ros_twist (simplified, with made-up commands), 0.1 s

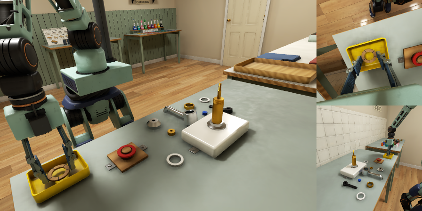R 412 -288 38, 1 0 -100, 1 100 0, 53. Base. Camera 862 -307 374, -70 57 -44, 65 75 -6

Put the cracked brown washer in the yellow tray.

twist: {linear: {x: 0.000, y: 0.006, z: -0.050}, angular: {x: 0.00, y: 0.00, z: 0.00}}
gripper: {position: 0.047}
cmd_vel: {linear: {x: 0.000, y: 0.000}, angular: {z: 0.00}}
